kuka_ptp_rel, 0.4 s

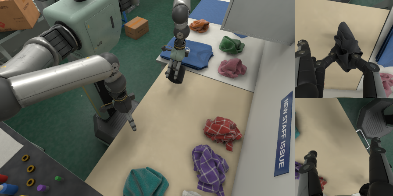R joints 122 54 -120 137 -74 8 20, 383 -245 945, 2 0 -100, -87 50 -2, 126, tips 0 -76 145, 23 72 149, 0 74 146, -23 74 147. L joints 114 36 -116 119 -71 11 82, 459 171 933, 0 0 -100, -4 100 0, 2, tips 0 14 143, 23 -87 142, 0 -6 142, -23 -78 145. Torso joints 706. Base. Camera 673 -504 1592, -32 49 -81, 87 49 -4

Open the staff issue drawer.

R: PTP_REL {A1 -0.04, A2 0.00, A3 -0.03, A4 -0.11, A5 0.02, A6 0.00, A7 -0.11}
L: PTP_REL {A1 -0.03, A2 -0.07, A3 -0.01, A4 -0.12, A5 0.01, A6 0.03, A7 -0.05}
L: GRIP(0.0)
SET_base({forward -7.2, left -0.8, turn_left -0.01})
